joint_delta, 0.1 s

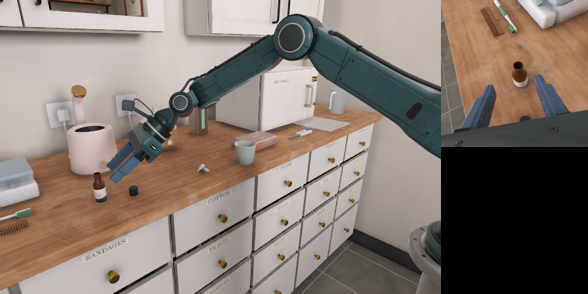R joints 33 56 69 -44 18 144, 659 -211 75, 69 33 -64, 48 -87 6, 56. Camera 383 370 350, 5 -94 -34, -100 -5 0

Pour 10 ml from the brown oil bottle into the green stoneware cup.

R507523491493473535500
